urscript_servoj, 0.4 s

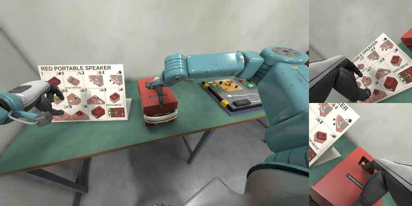R joints 114 58 -99 124 57 -79 87, 535 -248 149, 3 5 -100, 96 -28 2, 96, tips 15 -23 118, 22 108 122, 5 109 123. L joints 85 41 -58 129 34 -86 61, 560 116 241, 41 -9 -91, -89 19 -42, 23, tips 15 -20 124, 15 -73 125, 6 -43 74. Torso joints 206. Base. Head -29 43. Camera 185 -40 484, 64 -35 -68, -48 -88 0
servoj([1.9815, 1.0185, -1.7274, 2.1580, 0.9967, -1.3848, 1.5122]) # right
rq_move(0) # right
set_thumb([0.015, -0.023, 0.118]) # right
set_index([0.022, 0.108, 0.122]) # right
set_middle([0.005, 0.109, 0.123]) # right
servoj([1.4768, 0.7148, -1.0150, 2.2443, 0.5987, -1.5063, 1.0603]) # left
rq_move(193) # left
set_thumb([0.015, -0.020, 0.124]) # left
set_index([0.015, -0.073, 0.125]) # left
set_middle([0.006, -0.043, 0.074]) # left
set_torso([0.206])
set_base([0.000, 0.000, 0.0000])
set_head([-0.4992, 0.7513])

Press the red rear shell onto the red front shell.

servoj([1.9679, 1.0177, -1.7310, 2.1548, 0.9865, -1.3770, 1.5153]) # right
set_thumb([0.015, 0.014, 0.125]) # right
set_index([0.020, 0.069, 0.126]) # right
set_middle([0.005, 0.093, 0.124]) # right
servoj([1.4762, 0.7157, -1.0147, 2.2448, 0.5987, -1.5056, 1.0604]) # left
rq_move(194) # left
set_index([0.014, -0.073, 0.125]) # left
set_base([0.000, 0.000, 0.0001])
